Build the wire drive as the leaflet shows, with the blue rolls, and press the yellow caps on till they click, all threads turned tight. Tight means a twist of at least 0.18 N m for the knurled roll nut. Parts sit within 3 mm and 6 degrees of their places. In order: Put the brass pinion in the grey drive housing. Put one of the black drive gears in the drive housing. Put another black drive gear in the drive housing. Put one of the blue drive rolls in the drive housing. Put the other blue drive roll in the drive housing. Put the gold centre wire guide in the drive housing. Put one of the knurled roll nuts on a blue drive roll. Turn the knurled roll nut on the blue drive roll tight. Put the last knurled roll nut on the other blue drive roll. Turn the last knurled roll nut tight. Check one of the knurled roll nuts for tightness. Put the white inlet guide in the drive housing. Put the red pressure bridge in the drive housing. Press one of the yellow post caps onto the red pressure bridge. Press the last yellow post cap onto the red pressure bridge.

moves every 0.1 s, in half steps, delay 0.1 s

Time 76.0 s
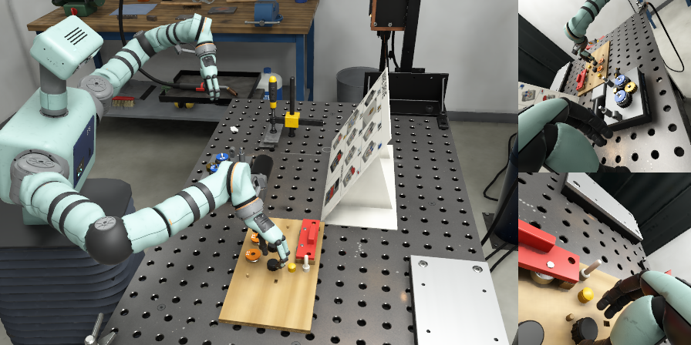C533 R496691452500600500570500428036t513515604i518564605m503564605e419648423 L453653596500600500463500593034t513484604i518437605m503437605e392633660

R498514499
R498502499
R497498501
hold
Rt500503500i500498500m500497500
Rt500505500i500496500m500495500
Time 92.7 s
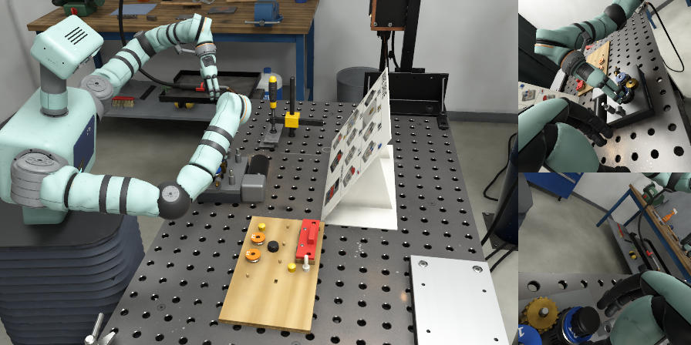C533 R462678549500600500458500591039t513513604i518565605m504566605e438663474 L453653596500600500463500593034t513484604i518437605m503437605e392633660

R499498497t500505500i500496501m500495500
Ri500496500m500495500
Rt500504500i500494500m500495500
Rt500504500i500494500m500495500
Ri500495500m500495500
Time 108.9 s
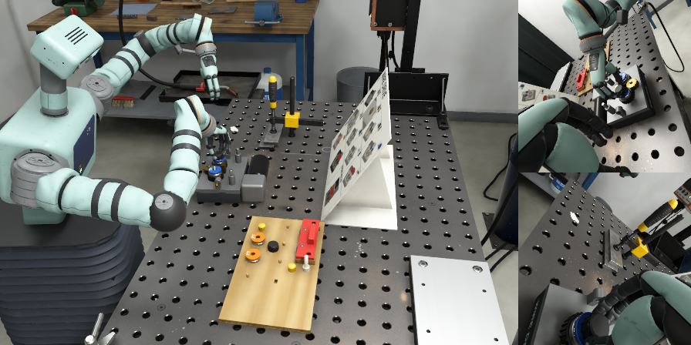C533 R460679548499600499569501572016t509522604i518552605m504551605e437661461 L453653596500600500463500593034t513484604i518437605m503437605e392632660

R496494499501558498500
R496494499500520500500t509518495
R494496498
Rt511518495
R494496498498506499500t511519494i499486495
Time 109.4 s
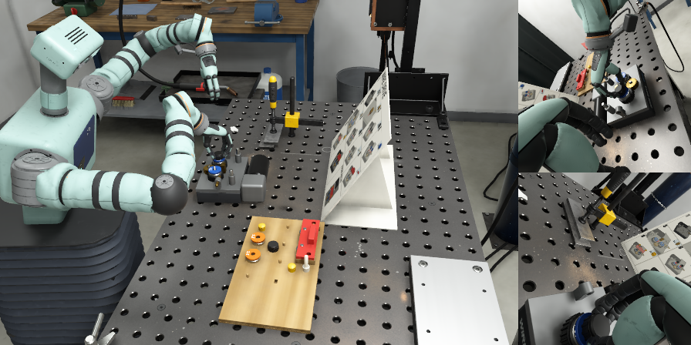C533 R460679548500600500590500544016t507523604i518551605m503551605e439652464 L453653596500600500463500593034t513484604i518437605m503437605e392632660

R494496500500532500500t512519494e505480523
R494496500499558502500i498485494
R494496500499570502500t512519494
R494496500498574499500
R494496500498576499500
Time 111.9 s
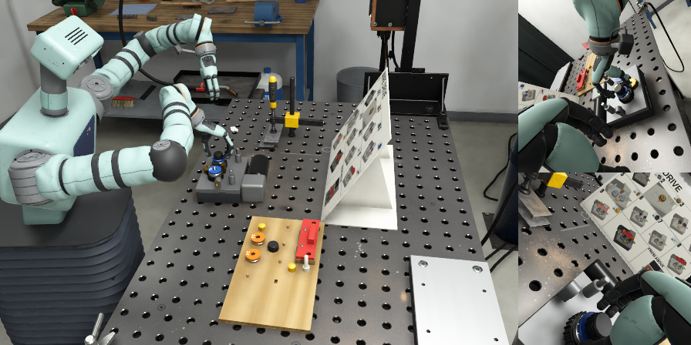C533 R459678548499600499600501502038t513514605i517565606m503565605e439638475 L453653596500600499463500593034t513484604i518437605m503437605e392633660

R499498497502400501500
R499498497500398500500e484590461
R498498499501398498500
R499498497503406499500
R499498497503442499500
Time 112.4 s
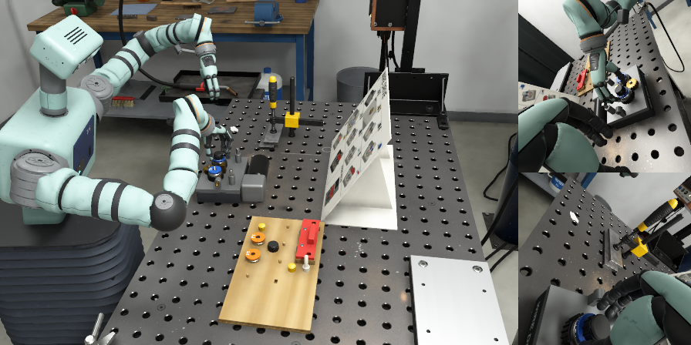C533 R459678548500600499555501583038t513514605i517565606m503565605e437662462 L453653596500600499463500593034t513484604i518437605m503437605e392632660

R499498497502480501500
R498496499
hold
Rt500503500i500496500m500497500
Rt500505500i500494500m500495500
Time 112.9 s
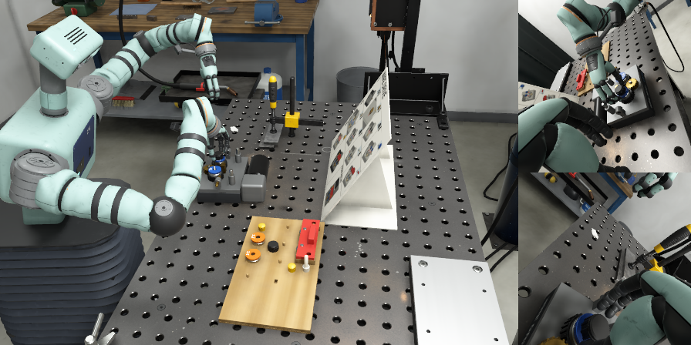C533 R459678548500600500540500591038t513514605i517564606m503565605e436665461 L453653596500600500463500593034t513484604i518437605m503437605e392633660

Ri500494500m500495500
Rt500505500i500494500m500495500
Rt500504500i500494500m500495500
Rt500504500i500494500m500495500
Rt500499500i500493500m500495500
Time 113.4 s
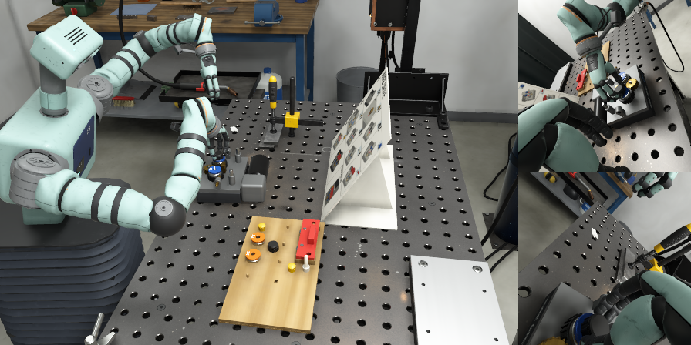C533 R459678548500600500541500591024t513520605i517555606m503557605e436665461 L453653596500600500463500593034t513484604i518437605m503437605e392633660

Ri500493500m500495500
Ri500499499m500495500
Rm500495500
Rt500506499i500493498m500499499
Rt501514497i500488497m501497498
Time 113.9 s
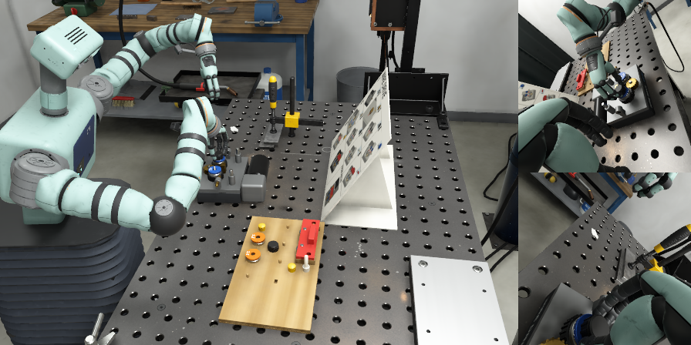C533 R460678548500600500541500591021t513518605i518552605m503551606e436665462 L453653596500600499463500593034t513484604i518437605m503437605e392633660

R497498497500508500500t501519495i499484495m501495497
R497498497500542500500t501520494i499484494m500493497e504488501
R497496497498580499500t502521494i499483494
R498496495498598499500t504522493i498484493m500492496e512446519
R497496497501602498500t507521493
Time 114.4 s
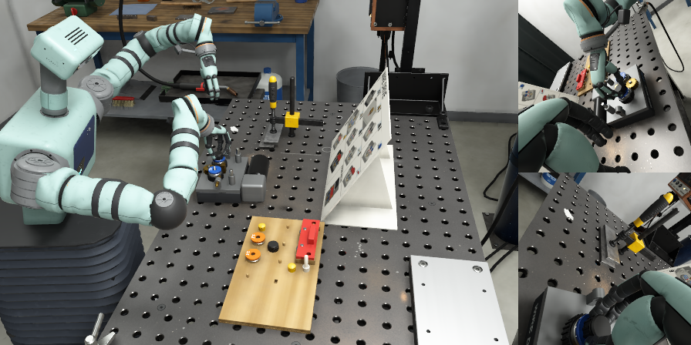C533 R459679548499600499574501567015t508522604i521548606m503552605e437661462 L453653596500600500463500593034t513484604i518437605m503437605e392633660

R499496497501602498500t511520494i496484493m501490496
R501496492499604497500t516520494i499485494
R501496485498604499500t509519494m501485495
R498494482500596500500t498513495i500487495m501488497
R493494485499560497500t496510496
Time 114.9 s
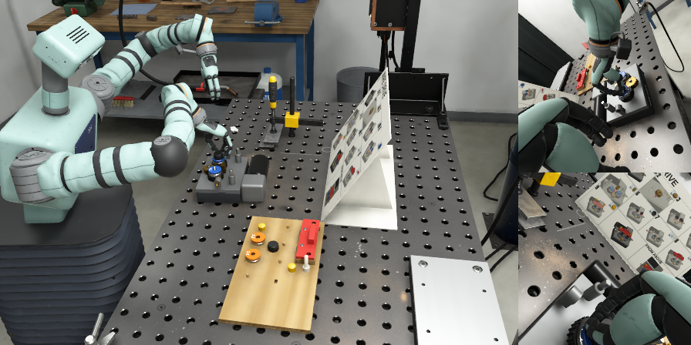C533 R460679550499600500598501479001t519535601i518541603m504554605e439636476 L454654597500600499463500593034t513484604i518437605m503437605e392633660

hold
R488494485500504500500t497510496i500490495m499487495
Ri500489495m499487495
hold
hold
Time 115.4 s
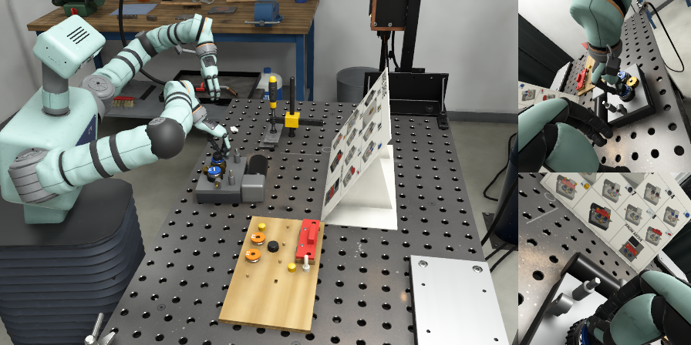C533 R460678549501600500592499462000t520536601i518541604m503553606e437627482 L453654596500600499463500593034t513484604i518437605m503437605e392632660

Rt494503499i499496498m501493497
Rt492489503i499509501m500503499
R492494493t492480504i500519501m500510499
R492492493t491478504i500519501m500511499
R494482494t492481501i500519499
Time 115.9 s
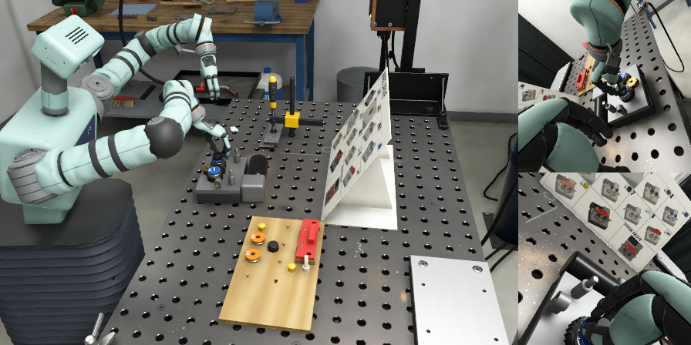C533 R460678548500600500592500461020t517524604i519554606m503559606e437627482 L453653596500600499463500593034t513484604i518437605m503437605e392632660

R499470496t497492500i499508499m500503500e494476500
R507462486499494502500t500498500i499502500e495478483
R512458470499486502500t501502500e499490460
R517472457500476500500i500499500e507518439
R520488448501470498500e510546427
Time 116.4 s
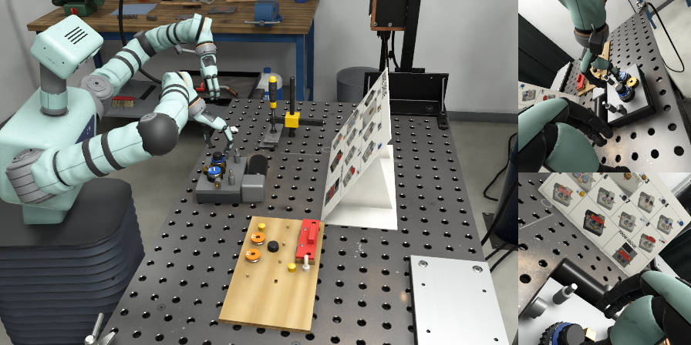C533 R461670544500600500595500469038t512514605i518564606m503564605e436622478 L453653596500600499463501593034t513484604i518437605m503437605e392633660

R522496444500466500500
R523498447500464500500
R522498450500466500500
R520498450500466500500
R520498448500464500500
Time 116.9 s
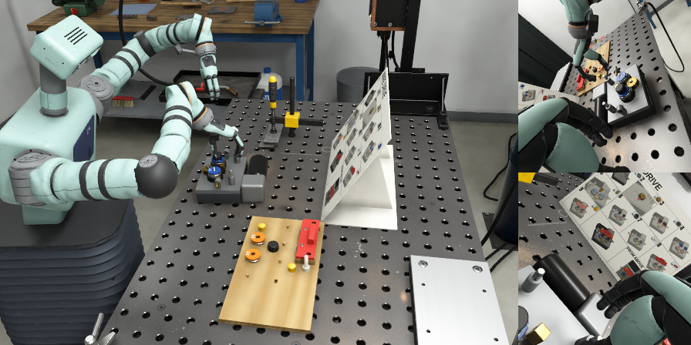C533 R468669529500600500600500501037t513514604i518564605m503564605e437635457 L453653596500600499463500593034t513484604i518437605m503437605e392633660

R521498446500464500500
R521498446500466500500
R520498448500466500500e480548455
R522496448500464500500e481554464
R522498448500464500500e480548467
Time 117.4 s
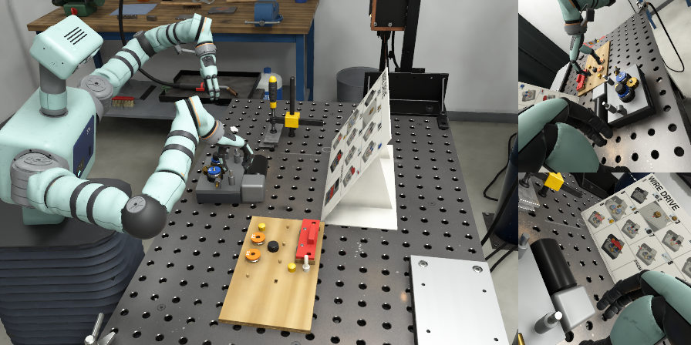C533 R474669515500600500594500535037t513514604i518564605m503564605e431648441 L453653596500600499463500593034t513484604i518437605m503437605e392633660

R520498448498464499500e479536469
R520498448498466499500
R520498448500466500500
R520496448500464500500
R522498448500464500500
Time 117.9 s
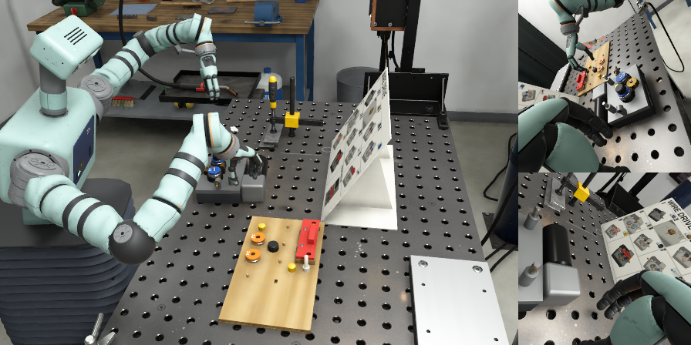C533 R481669501500600500577500564037t513514604i518564605m503564605e426657432 L453653596500600500463500593034t513484604i518437605m503437605e392633660

R522498448500466500500
R520498448498464499500
R520496448498464499500
R522498448500466500500
R522502448500466500500
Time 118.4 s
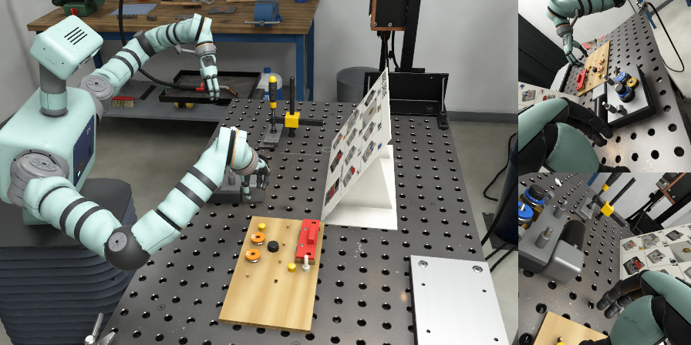C533 R488669486500600500550500586037t513514604i518564605m503564605e424659430 L453653596500600500463500593034t513484604i518437605m503437605e392633660

R524510445499466497500
R524520443499470497500
R520534448498478499500
R514542458498488499500
R511542468
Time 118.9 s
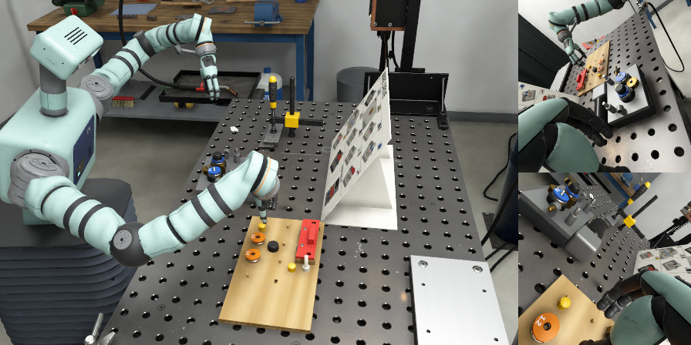C533 R494676472500600500525500597037t513514604i518564605m503564605e426659433 L453653596500600500463500593034t513484604i518437605m503437605e392633660

R509536475
R503520486
R499504497
hold
hold
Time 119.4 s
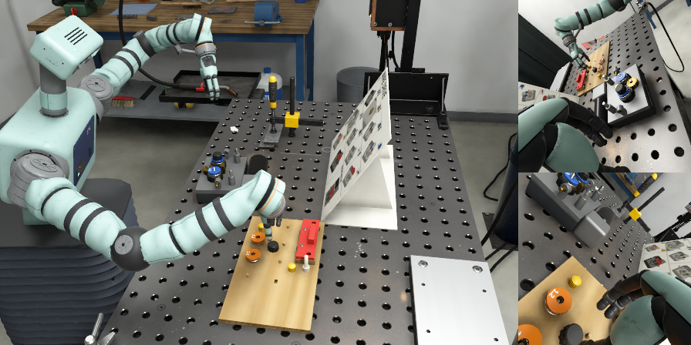C533 R496683468500600500525500597037t513514604i518564605m503564605e425662433 L453653596500600500463500593034t513484604i518437605m503437605e392633660

hold
hold
hold
R498494499
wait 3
R498514499
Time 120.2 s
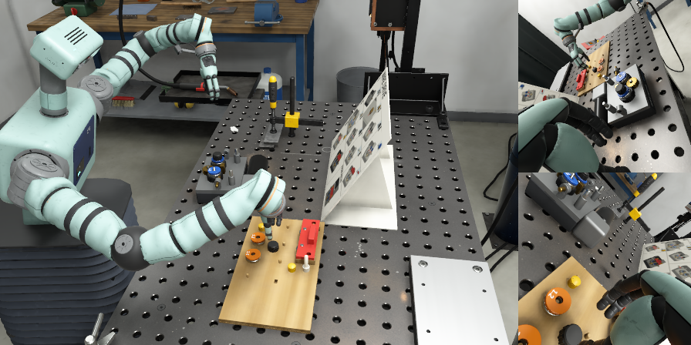C533 R496682468500600500525500597037t513514604i518564605m503564605e425662433 L453653596500600500463500593034t513484604i518437605m503437605e392633660

R498530499
R496536499
R496534499502500501500
R498532499
R498528499
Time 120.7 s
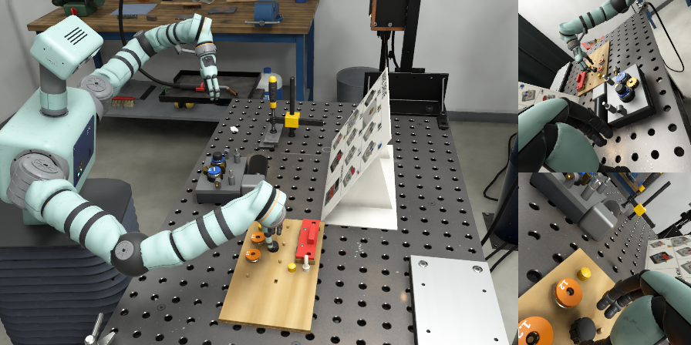C533 R496690467500600500525500597037t513514604i518564605m503564605e424667433 L453653596500600500463500593034t513484604i518437605m503437605e392633660

R496516499
hold
hold
hold
Rt500505500i500495500m500495500
hold
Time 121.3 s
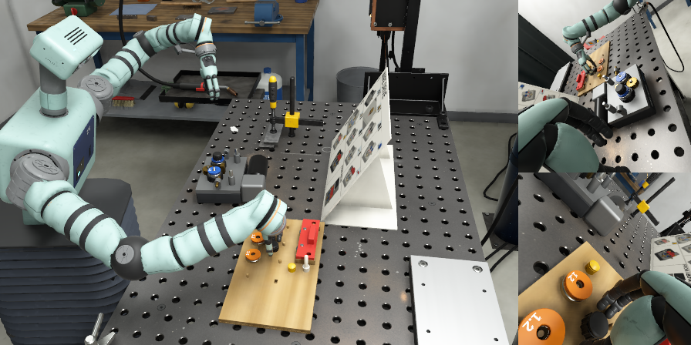C533 R496695467500600500525500597037t513514604i518564605m503564605e424669433 L453653596500600500463500593034t513484604i518437605m503437605e392633660

Rt500505500i500495500m500494500
Rt500504500i500495500m500494500
Rt500504500i500495500m500494500
Rt500504500i500495500m500494500
Rt500505500i500495500m500494500
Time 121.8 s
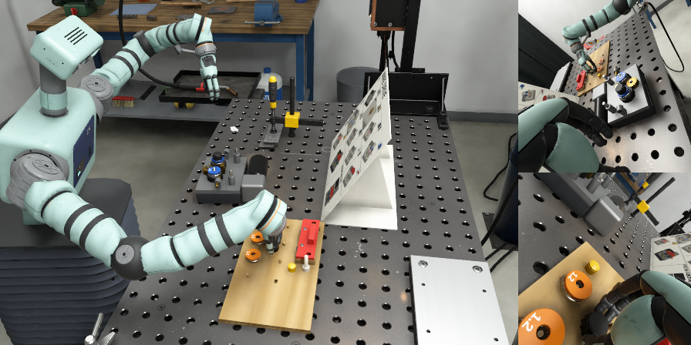C533 R496695467500600500525500597022t513521605i518556605m503555606e424669433 L453653596500600500463500593034t513484604i518437605m503437605e392633660

Rt500503499i500498499m500499499
Rt501511497i500495498m500497498
Rt501518494i499491496m500495497
R497486501t501519494i499489497m500494498
R497468501i499488496m501493497
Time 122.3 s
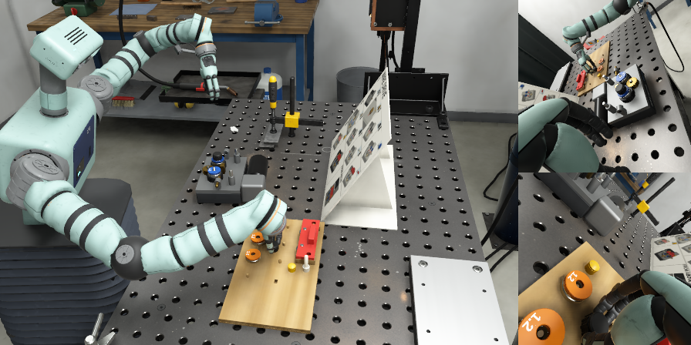C533 R496695467500600500525500597018t513523604i518554605m503553605e424669433 L453653596500600500463500593034t513484604i518437605m503437605e392633660

R492446510
R483428526
R474420538
R467418546
R461430558499506502500e508480503
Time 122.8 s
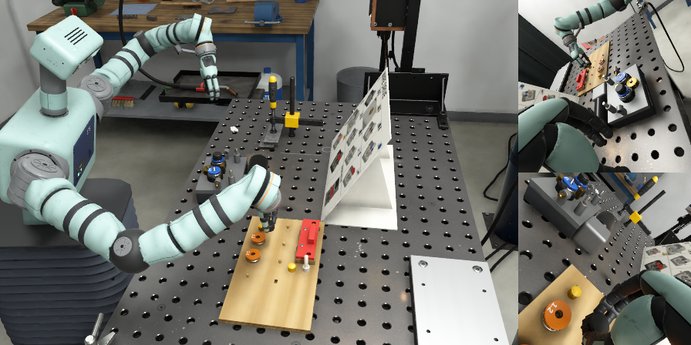C533 R493680473500600500525500597017t513523604i517554605m504553605e425662432 L453653596500600500463500593034t513484604i518437605m503437605e392633660

R454450571500514500500
R451472580502518501500
R447486585502520501500
R444494587502522501500
R444498587502522501500
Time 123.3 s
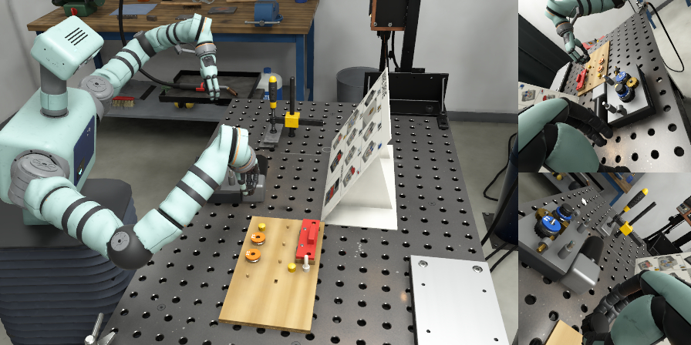C533 R481669493500600499537501593017t513523604i517554605m504553605e425659431 L453653596500600500463500593034t513484604i518437605m503437605e392633660

R444498587502522501500e513502524
R444498587502524501500e519498530
R444498587502522501500e524490536
R445498585502522501500e527484543
R453500573501518498500
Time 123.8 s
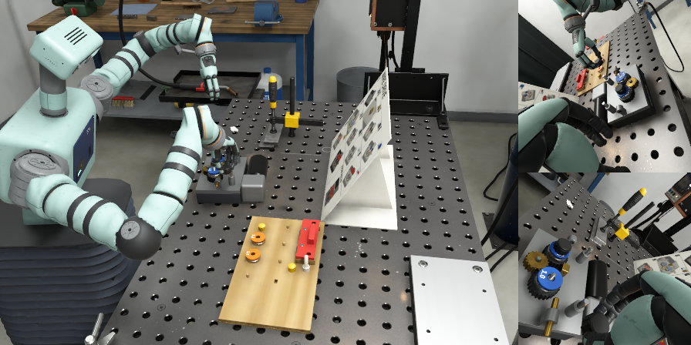C533 R466669517500600499557501582017t513523604i517554605m504553605e429658437 L453653596500600500463500593034t513484604i518437605m503437605e392633660

R464510555501512498500
R475514536502508501500
R485514520
R490512509
R495506502
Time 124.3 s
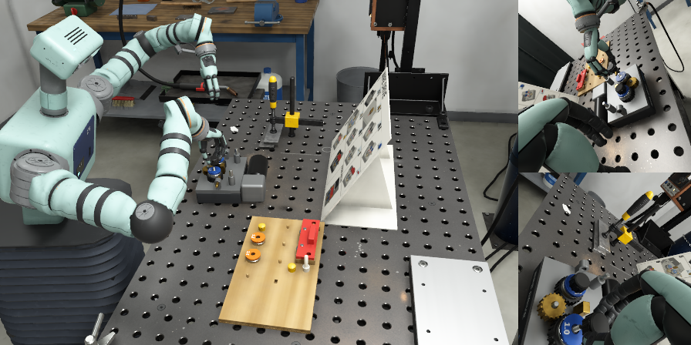C533 R458672531500600499566500575017t513523604i517554605m504553605e433655445 L453653596500600500463500593034t513484604i518437605m503437605e392633660

R496502501
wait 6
R499498497
hold
hold
R496500499501500498500
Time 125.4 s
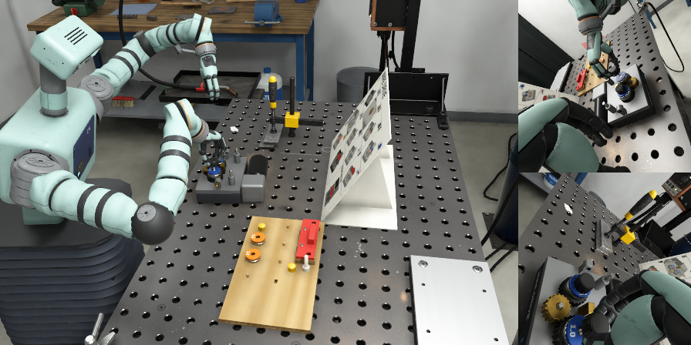C533 R457674532500600500566500576017t513523604i517554605m504553605e433657446 L453653596500600500463500593034t513484604i518437605m503437605e392633660

R496506499499500496500
R496508499499500496500
R496506499
R496506499
R498504499
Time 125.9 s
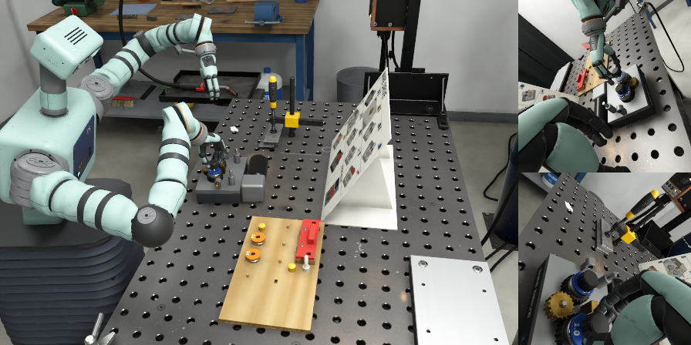C533 R457676532502600499566499575017t513523604i517554605m504553605e433658445 L453653596500600500463500593034t513484604i518437605m503437605e392633660

R498502499
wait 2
R499496497
hold
R499500497501500503500
R499506497501506504500
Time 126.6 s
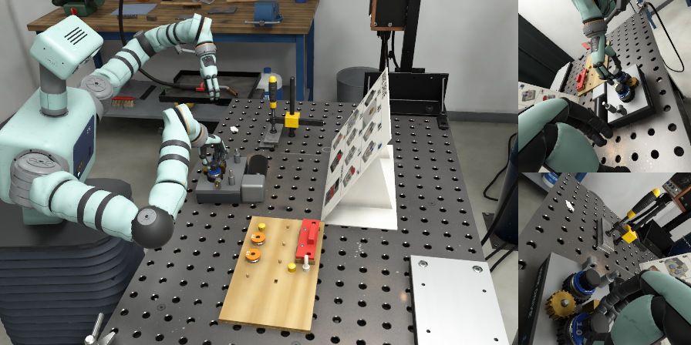C533 R457677532502600499566499576017t513523604i517554605m504553605e433659445 L453653596500600500463500593034t513484604i518437605m503437605e392633660

R498504499501534503500t501518494i500489497
R497500497500562500500e512466519
R497500497500576500500
R498498499500572500500
R499498497500544500500
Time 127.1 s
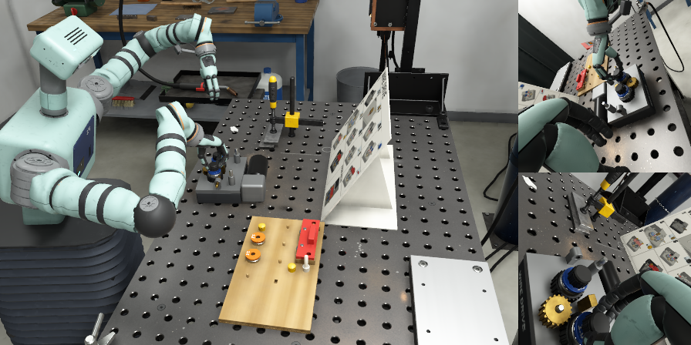C533 R457678532500600500590500544017t512524604i518553605m504554605e435652449 L453653596500600500463500593034t513484604i518437605m503437605e392633660

R497498497500516500500
hold
hold
Rt502514496i499492497m500494498
Rt501505499i500497499m500498499
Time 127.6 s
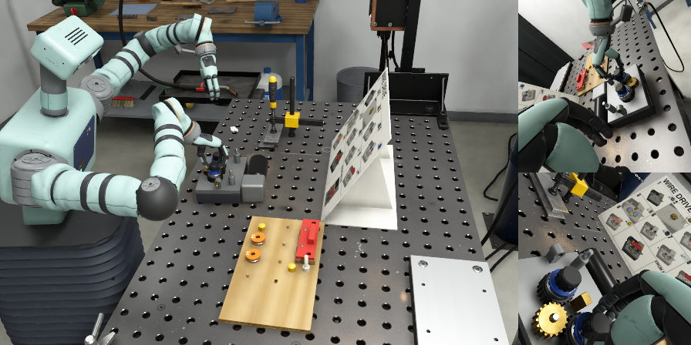C533 R457678532500600500597500525017t512524604i518553605m504554605e436646452 L453653596500600500463500593034t513484604i518437605m503437605e392633660

Rt500499500i500501500m500501500
Rt500499500i500501500m500501500
Rt500498500i500501500m500502500
Rt500498500i500502500m500502500
Rt500494500i500506500m500506500
Rt500492500i499511500m500509500
Ri499508500
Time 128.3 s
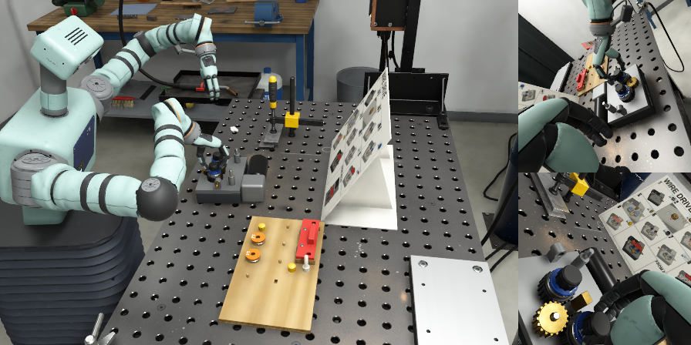C533 R457678532500600500597500525028t512518604i519559605m504560605e436646452 L453653596500600500463500593034t513484604i518437605m503437605e392633660

hold
hold
hold
R501498498
R509496499
R514494503
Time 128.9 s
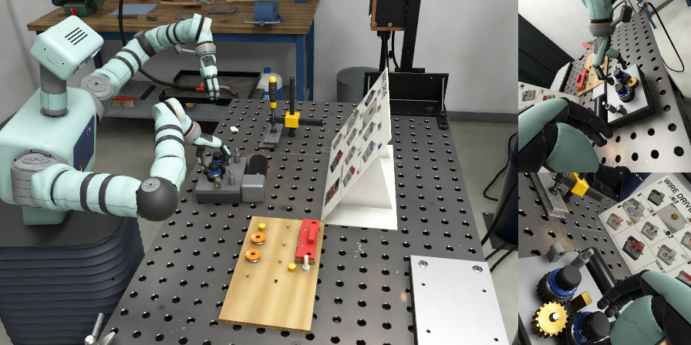C533 R458678532500600500597500525040t512513604i518566605m504565605e436646452 L453653596500600500463500593034t513484604i518437605m503437605e392633660

R516494516
R514496526
R522496522t502503500
R530496511t502506500
R532498492t500509500
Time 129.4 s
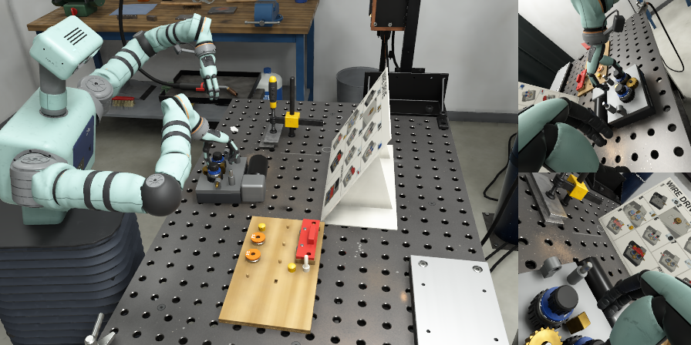C533 R463677537500600500597500525047t515506604i518566605m504566605e437647457 L453653596500600500463500593034t513484604i518437605m503437605e392633660

R528498476t497510500
R511498463t494508500e491516476
R492498461t491505500
R476498471t492499500
R465498486t494495500
